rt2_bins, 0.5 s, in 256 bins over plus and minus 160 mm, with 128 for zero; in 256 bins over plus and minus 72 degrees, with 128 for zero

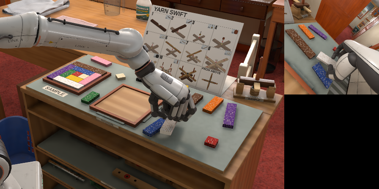R 630 61 918, 2 -3 -100, 83 -55 3, 14, tips 24 42 155, 24 92 157, 9 63 90, -14 59 81, -31 58 73. Base. Camera 287 -770 1563, 24 82 -52, 96 -27 1

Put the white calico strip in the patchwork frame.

0 81 176 133 128 128 190 255 128 128 128 128 128 128 128 129 127 128 129 127 127 129 127 128 128 128
